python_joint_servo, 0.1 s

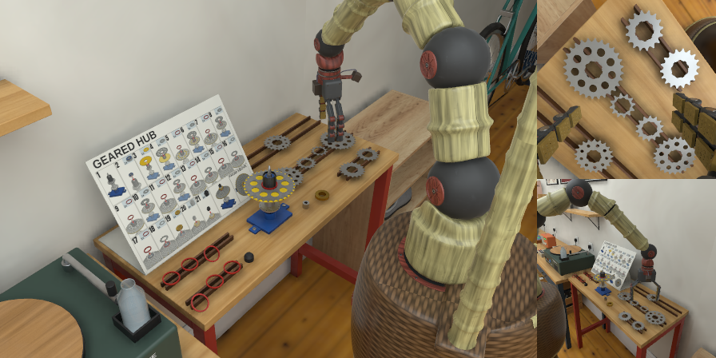R joints 49 26 29 80 -4 46 -80, 437 -479 98, -5 -2 -100, -56 83 1, 127. Torso joints 213. Base. Camera 55 821 919, 33 -73 -60, -91 -41 -1
arm.servo_j([0.847, 0.457, 0.504, 1.389, -0.068, 0.808, -1.400])
arm.gripper.move(0.127)
torso.move(0.213)
base.move(0.000, 0.000, 0.000)

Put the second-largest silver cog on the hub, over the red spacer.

arm.servo_j([0.914, 0.549, 0.481, 1.299, -0.033, 0.809, -1.518])
